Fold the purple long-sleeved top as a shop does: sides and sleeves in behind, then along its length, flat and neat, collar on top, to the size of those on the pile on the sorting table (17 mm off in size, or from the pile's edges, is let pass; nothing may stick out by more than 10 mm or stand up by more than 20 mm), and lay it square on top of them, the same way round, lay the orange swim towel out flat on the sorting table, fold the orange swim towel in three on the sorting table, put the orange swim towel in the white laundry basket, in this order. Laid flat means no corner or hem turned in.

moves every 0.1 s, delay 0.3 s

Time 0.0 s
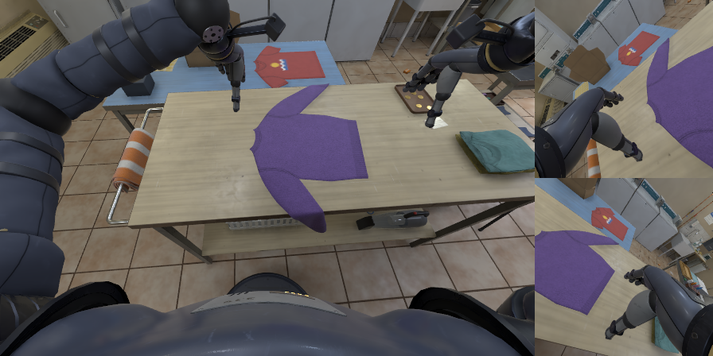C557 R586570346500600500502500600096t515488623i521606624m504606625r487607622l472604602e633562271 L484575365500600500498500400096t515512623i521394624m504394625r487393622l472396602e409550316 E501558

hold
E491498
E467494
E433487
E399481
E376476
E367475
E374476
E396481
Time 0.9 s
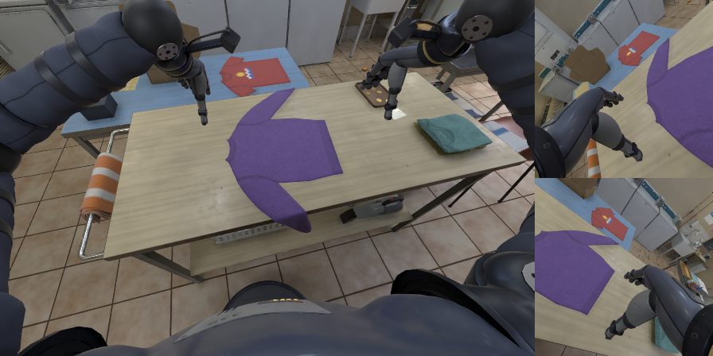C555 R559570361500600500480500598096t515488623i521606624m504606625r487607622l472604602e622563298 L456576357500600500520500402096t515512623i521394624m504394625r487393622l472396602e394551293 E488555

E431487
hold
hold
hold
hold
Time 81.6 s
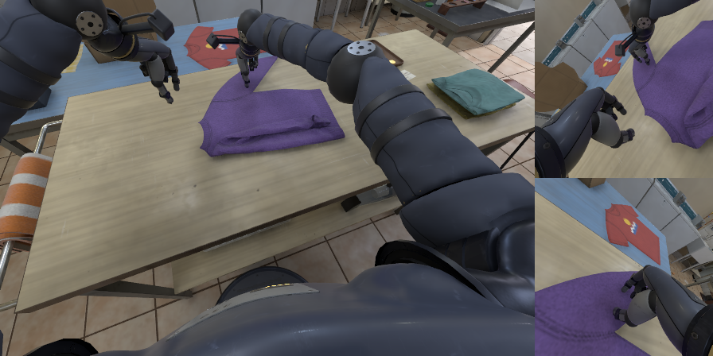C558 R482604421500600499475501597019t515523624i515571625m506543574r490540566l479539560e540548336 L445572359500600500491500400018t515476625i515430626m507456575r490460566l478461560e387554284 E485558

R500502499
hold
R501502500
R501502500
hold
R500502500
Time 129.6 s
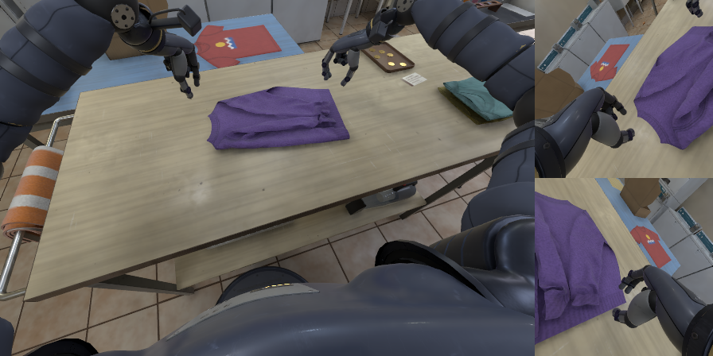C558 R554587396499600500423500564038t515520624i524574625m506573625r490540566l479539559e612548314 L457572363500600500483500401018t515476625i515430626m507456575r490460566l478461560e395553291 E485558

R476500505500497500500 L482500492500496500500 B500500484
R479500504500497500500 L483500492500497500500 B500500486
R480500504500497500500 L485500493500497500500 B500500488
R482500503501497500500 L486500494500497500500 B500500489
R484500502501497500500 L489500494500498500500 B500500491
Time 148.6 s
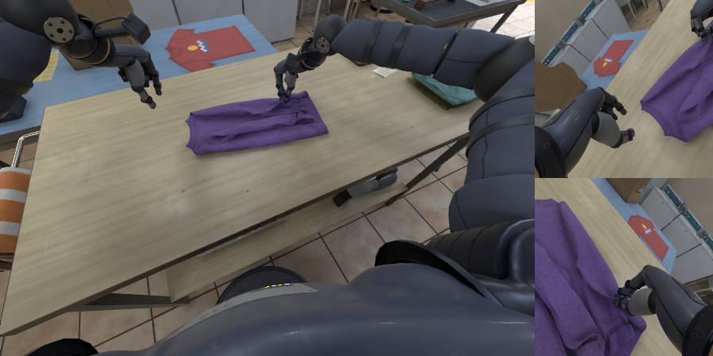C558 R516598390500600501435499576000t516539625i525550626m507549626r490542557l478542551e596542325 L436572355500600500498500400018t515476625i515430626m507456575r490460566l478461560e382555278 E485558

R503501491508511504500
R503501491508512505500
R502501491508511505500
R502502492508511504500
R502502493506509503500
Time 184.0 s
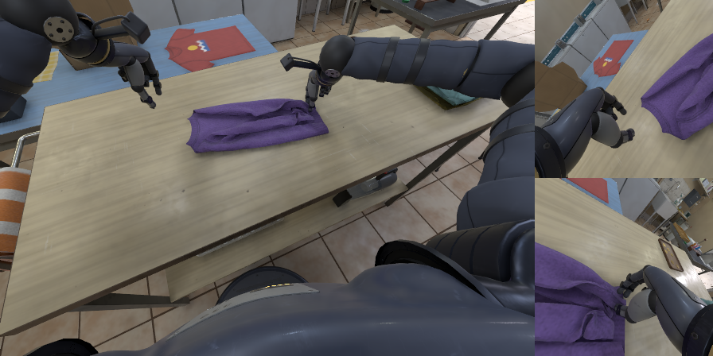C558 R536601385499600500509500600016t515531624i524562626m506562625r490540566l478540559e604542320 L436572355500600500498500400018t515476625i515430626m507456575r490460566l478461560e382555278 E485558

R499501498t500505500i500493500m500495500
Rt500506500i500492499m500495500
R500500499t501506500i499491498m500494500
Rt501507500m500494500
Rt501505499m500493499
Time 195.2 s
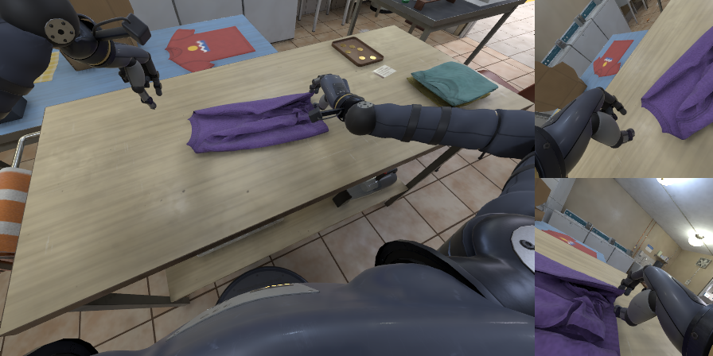C558 R540598388481580557490440580028t515526624i524569625m507568625r490539564l479539559e621557303 L436573355500600500498500400018t515476625i515430626m507456575r490460566l478461560e382555278 E485558

R499481502484498494500
R495482503484498494500
R493482505484498494500
R490482507483498494500i500499500
R487483508483498494500
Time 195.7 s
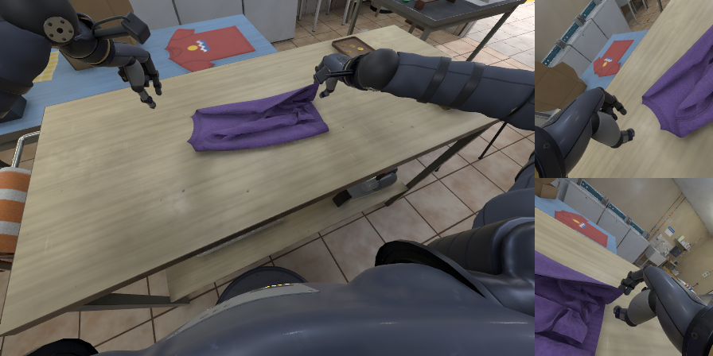C558 R542588388489594532482466592029t515525624i524569625m507569625r490540566l479539560e620547305 L436572355500600500498500400018t515476625i515430626m507456575r490460566l478461560e382555278 E485558

R486484508486498494500
R488488506489498496500
R492492504493499498500
hold
R499499500
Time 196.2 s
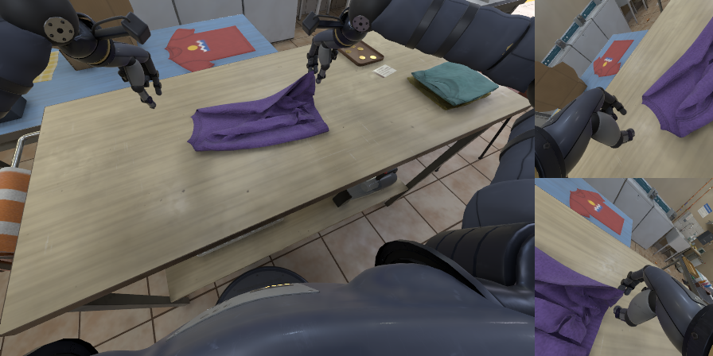C558 R536580391499600505477495597028t515525624i524569625m507569625r490540566l479539560e609539316 L436572355500600500498500400018t515476625i515430626m507456575r490460566l478461560e382555278 E485558

hold
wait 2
R500502502i499500501
R500505503
R500509505
R499511507500500499500i500500499
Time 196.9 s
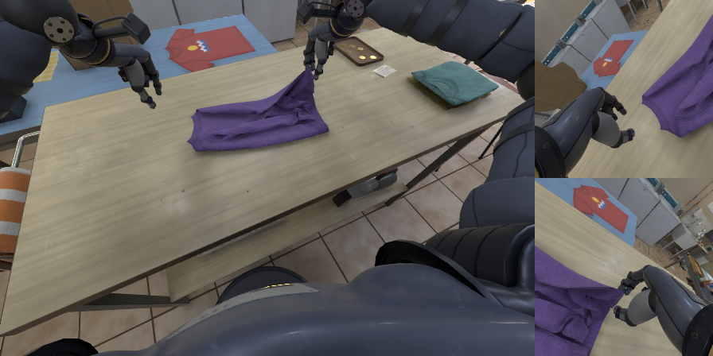C558 R535578391500600500476500597028t515525624i524569625m507569625r490540566l479539560e605537319 L436572355500600500498500400018t515476625i515430626m507456575r490460566l478461560e382555278 E485558

R499512507500501499500i501500499
R500512507e496500503
R500513506
R500512506
R500512506500501500500
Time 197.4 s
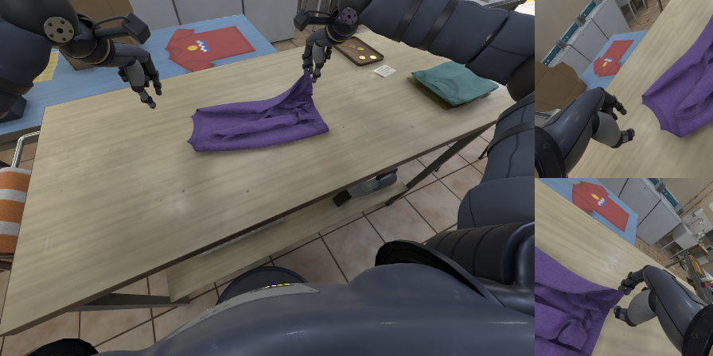C558 R534583394500600500477500597028t515525624i523569625m507569625r490540566l479539560e604539320 L436572355500600500498500400018t515476625i515430626m507456575r490460566l478461560e382555278 E485558

R500512506
R500512505
R500513505
R500513505
R501513504
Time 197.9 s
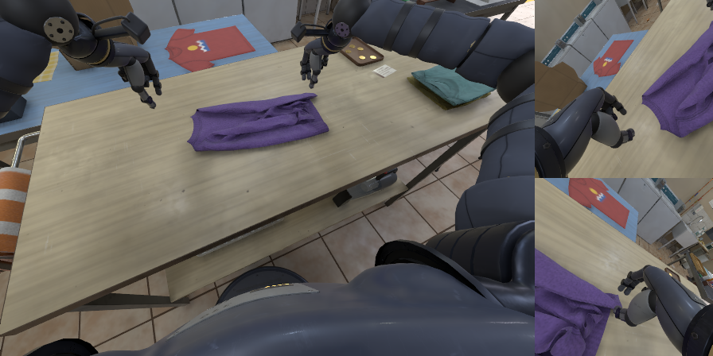C558 R534589397501600500478500597028t515525624i524569625m507569625r490540566l479539560e602540322 L436572355500600500498500400018t515476625i515430626m507456575r490460566l478461560e382555278 E485558

R501510503
R500506502
R500503501
hold
hold
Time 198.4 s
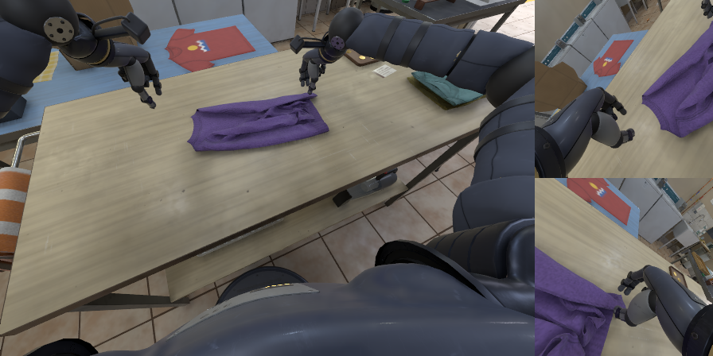C558 R535596400501600500478500598028t515525624i524569625m507569625r490540566l479539560e601543323 L436572355500600500498500400018t515476625i515430626m507456575r490460566l478461560e382555278 E485558

hold
R501496502500499500500
R503493504
R504490506500498501500
R506489507500497501500
R508489508500496500500
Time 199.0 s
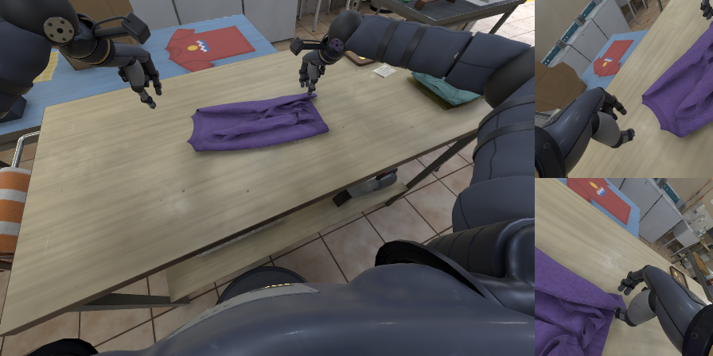C558 R535597401501600500477500597028t515525624i524569625m507569625r490540566l479539560e601543323 L436572355500600500498500400018t515476625i515430626m507456575r490460566l478461560e382555278 E485558

R509490509500495500500
R510492510500494500500
R511493510500494500500
R512494509500494500500
R512495509500494500500
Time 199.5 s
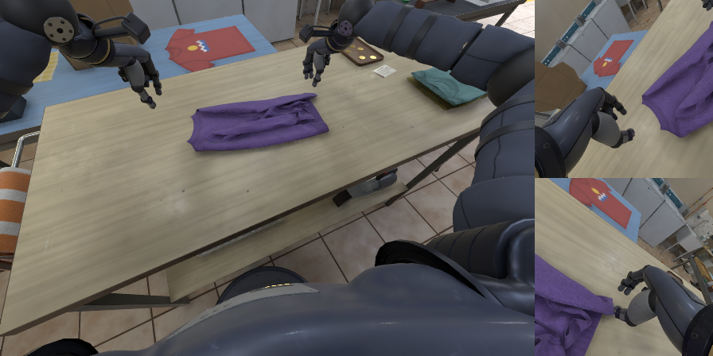C558 R538591404500600500471500596028t515525624i524569625m507569625r490540566l479539560e601542322 L436572355500600500498500400018t515476625i515430626m507456575r490460566l478461560e382555278 E485558

R510496508500495500500e499498501
R507498506500496500500e500496499
R504499503e500500500
Re500501500
hold
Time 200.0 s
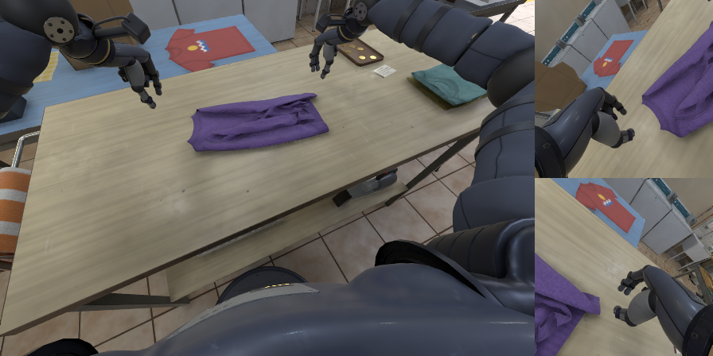C558 R544589409500600500461500592028t515525624i524569625m507569625r490540566l479539560e601543322 L436572355500600500498500400018t515476625i515430626m507456575r490460566l478461560e382555278 E485558

hold
hold
Lt500504501i500495501m499500504
Lt500515502i500485502m499496521
Lt500527500i503474500m498475542
Lt500530498i507472498m499452545
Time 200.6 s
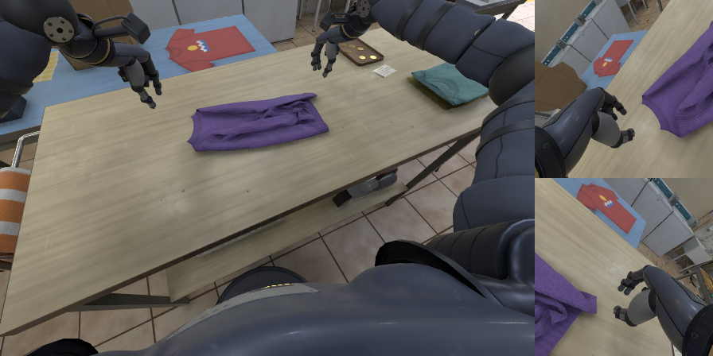C558 R545588410500600500460500591028t515525624i524569625m507569625r490540566l479539560e601542322 L436572355500600500498500400018t515476625i515430626m507456575r490460566l478461560e382555278 E485558

Lt500522497i506480497m500444527
Li506490498m502466508
Li503497499m502481500
hold
hold
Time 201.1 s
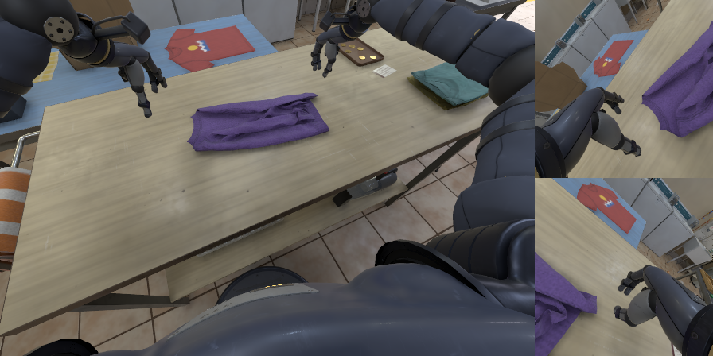C558 R545588410500600500460500591028t515525624i524569625m507569625r490540566l479539560e601542322 L436572355500600500498500400088t515508624i521397625m505413626r490460566l478461560e382555278 E485558

hold
R500501498i500499500m500499500 L501501504t500492501i500503500m500503499
R499502497t501503500i499498500m500498500 L503502508500499500500t500484501i500511500m500511499
R499504496500501500500t500500501i500499500m500499500 L505503513t500485501i500510500m500511500
R500505496t500505499i500497499m500498499l500500499 L507504516500498500500t500488500i500507499m500512500
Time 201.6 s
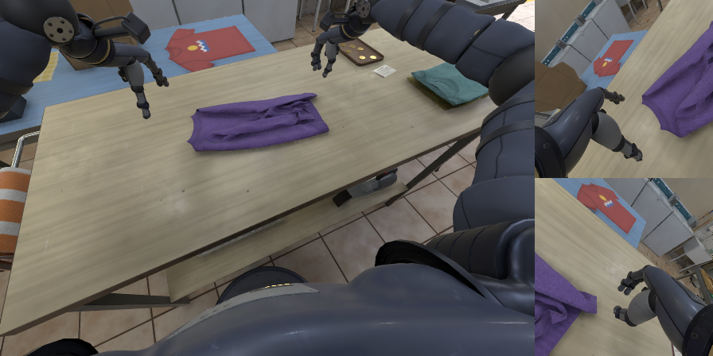C558 R545588410500600500460500591028t515525624i524569625m507569625r490540566l479539560e601542322 L436572355500600500498500400096t515512623i524396625m506394626r490460566l478461560e382555278 E485558

R500505495500501500500t500499500i500501500m500500501l501500500 L507506516t500487500i500508499m500512500
R499504495500501500500i500501500 L507506516500498500500t500486500i500511500m500512500
R499504495500501500500m500501501 L506507515500498500500t500486500i500511500m500512500
R498504495500501500500 L507507514501498500500t500490500i500512500m500512500
R499505495500501500500 L507508514501498500500t500491500i500512500m500512500
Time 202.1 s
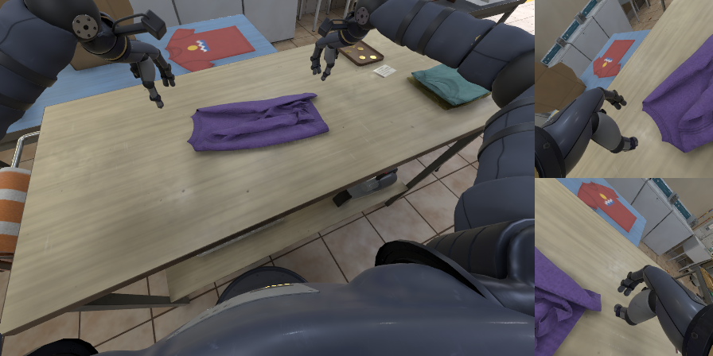C558 R545591408500600500461500592024t515528624i524567625m507567625r490540566l479539559e602543321 L439575362501600500500500400062t515489624i523412625m506412625r490460566l478461560e386555283 E485558

R499505495500501500500 L507508514500498500500t500492500i500512500m500512500
R499504496500501500500 L508508513500498500500t500491500i500512500m500512500
R499504496 L508508512500498501500t500499499i500502499m500502499
R498505495500501500500 L508509511t501486496i499508498m500507498r500500498l500499498
R498505495 L508509510500498500500t500497500i500505500m500505500r499500500l501500500
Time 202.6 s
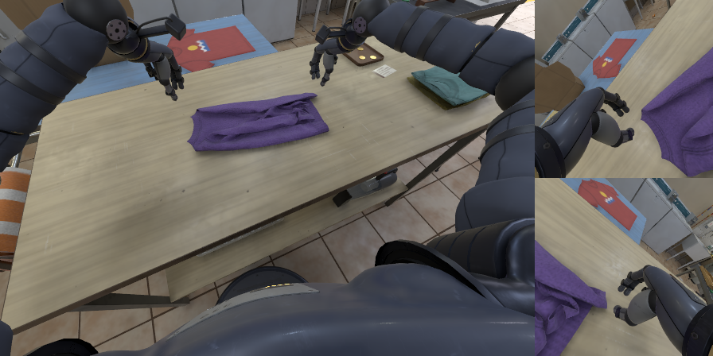C558 R544593405500600500463500593027t515526624i524568625m507568626r490540566l479539560e604543320 L443579370501600500504500400027t515474625i523431626m506431625r490460566l478461560e392556288 E485558

R499504495500501500500 L507509509t500499501i501502501m500503501
R499504495500501500500 L508510509501498500500i501499501r500500501l500500501
R498505496 L508511508501497500500t501488496i499506498m500506497r500500499l500500499
R498505496 L509511507500496500500t500499500i500502500m500501500r501500500l500500501
R498505496 L508511507500496500500t501493498i499504499m500504499r500500499l500500499
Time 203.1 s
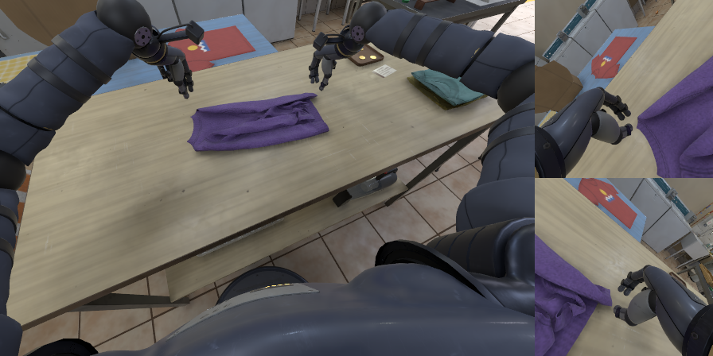C558 R544595403500600500464500593027t515526624i524568625m507568626r490540566l479539560e605544320 L447583375500600499507499400013t515466624i523439625m506439625r490460566l479461559e397558292 E485558

R499505495 L508512507500496500500t501489496i499506498m499505498r500500497l501500497
R499505495 L508513507500496500500t500504502i500498501m500499501r500500501l501500500
R498504496 L509514506500496500500m500496502l500500501
R498504497 L507512504500497500500r500500502l500500502
R499503498 L505508502501498500500e503499502
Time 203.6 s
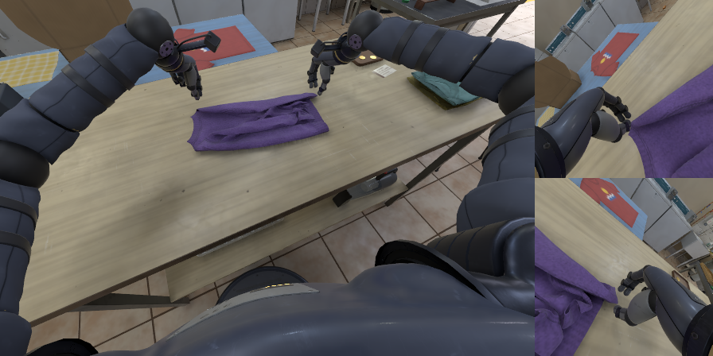C558 R543598401500600500465500593027t515526624i524568625m507568626r490540566l479539560e606545319 L452590380500600499514499401000t516456621i523445624m506444623r490460564l479461557e403560295 E485558

L502503501t500502500e501498501
L500500500500499500500
hold
L500500500500500500500
hold
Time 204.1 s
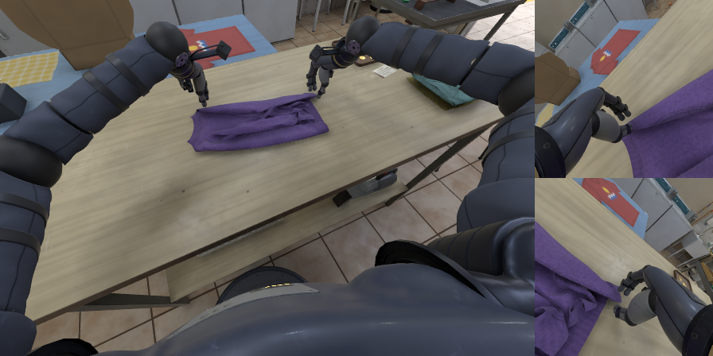C558 R542600400500600500465500593027t515526624i524568625m507568626r490540566l479539560e606546319 L454594382500600500518500402012t515466625i523439626m506439625r490460566l479461559e406561297 E485558

R499501499
R499503499500501500500
R498505499
R497506500500501500500
R497506500500502500500
R498506500
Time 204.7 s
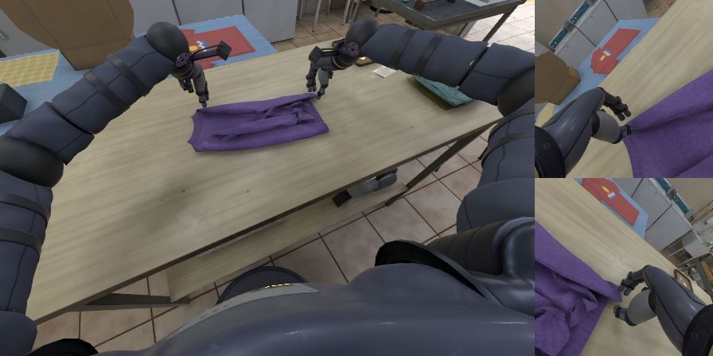C558 R542601400500600500465500594027t515526624i524568625m507568626r490540566l479539560e606546319 L454594382500600500519500402013t515467625i523439626m506439625r490460566l479461559e406562297 E485558

R498505499500501500500
R499503499
hold
R500501500
hold
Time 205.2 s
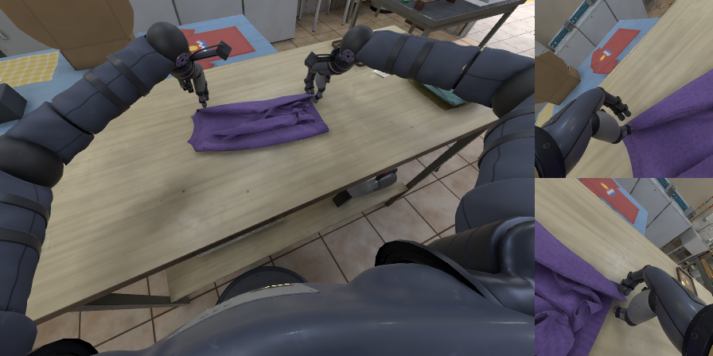C558 R541604399500600500468500595027t515526624i524568625m507568626r490540566l479539560e605547319 L454595382500600500519500402013t515467625i523439626m506439625r490460566l479461559e406562297 E485558

hold
Ri500500501
hold
hold
R500502500
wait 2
Ri500501500
hold
R500501499
hold
Ri501501500
Rt500503501i500495500m500495500
R499501501t500504501
R499501502t500505500i500494500m500494500
R499502503t500506500i500494500m500494500
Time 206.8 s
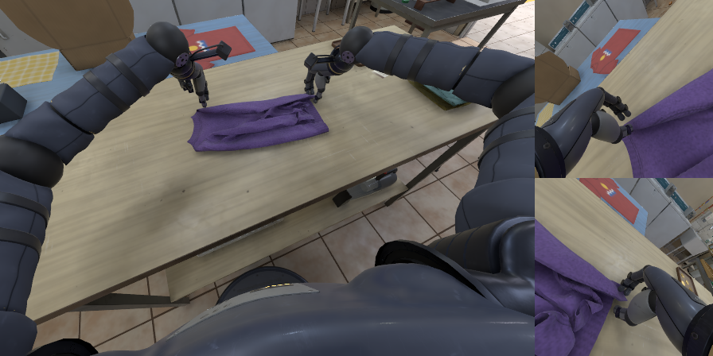C558 R540604399500600500468500595027t515526624i524568626m507568625r490540566l479539560e605547320 L454594382500600500519500402013t515467625i523439626m506439625r490460566l479461559e406562297 E485558

R499501503t500506500i500494500m500494500
R499501503t500505500i500494500m500494500
R499502503t500506500i500494500m500494500
Rt500506500i500494500m500494500
R500502502t500506500i500494500m500494500
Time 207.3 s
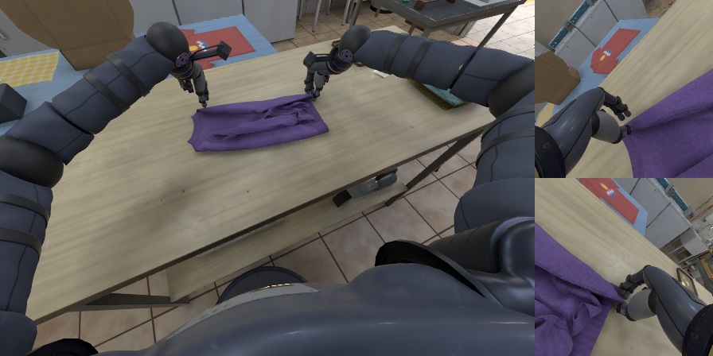C558 R540604400500600500467500595011t515533625i524559626m507559626r490540566l479539560e605547320 L454594382500600500519500402013t515467625i523439626m506439625r490460566l479461559e406562297 E485558

R500502503t500507500i500493499m500494500
R499502503t500508499m500495499
Rt501513496i498494498m499495497l500500499
Rt501522493i497491497m499491495r500500497l500500498
Rt502526491i496489496m498489494l500500497
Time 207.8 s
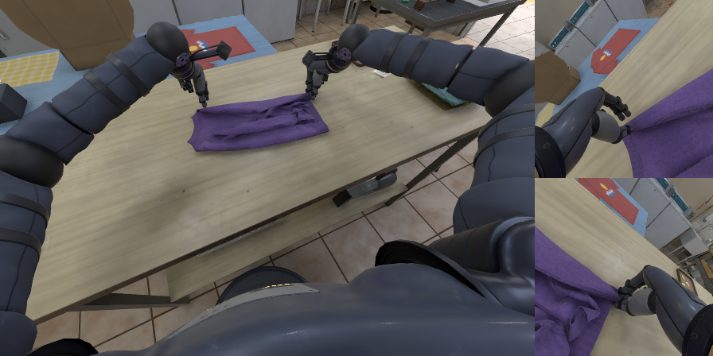C558 R539604402500600500467500595000t515536627i525551626m507551627r490540566l479539560e603547321 L454594382500600500519500402013t515467625i523439626m506439625r490460566l479461559e406562297 E485558

Rr500500497
Rr500500497l501500497
hold
Rt503526491r500500497l501501498
Rr500500497l500500498
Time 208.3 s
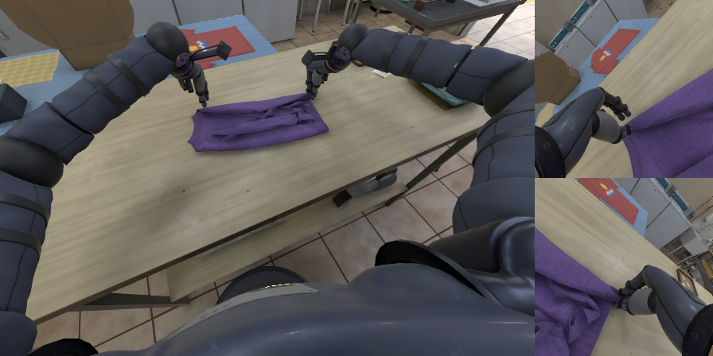C558 R539604402500600500467500595000t514537626i523550626m505551626r490540563l479539557e603547321 L454594382500600500519500402013t515467625i523439626m506439625r490460566l479461559e406562297 E485558

R500500500l500500498
R500499500501501501500r499501497l500500498
R500497499503502501500
R501495498505503502500l500501499
R500492496507503502500r500501499
R499492494508503503500l500501499
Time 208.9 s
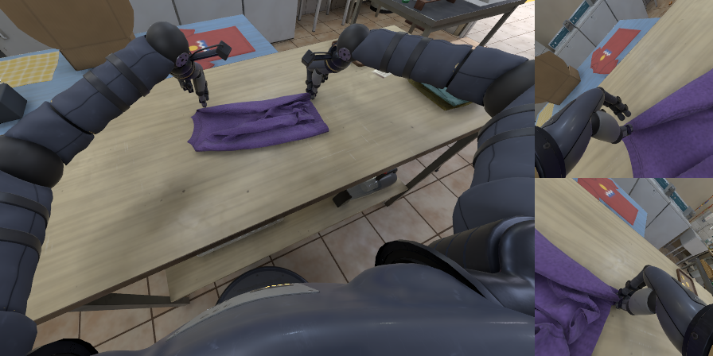C558 R539604402499600501468499595000t514537626i523550626m504551626r490541558l479540552e603547321 L454595381500600500519500402013t515467625i523439626m506439625r490460566l479461559e406562297 E485558

R498493493509503504500r500502499l500501499
R498495492509504504500
R498496491509504504500
R498498492507503503500
R499499494505502502500
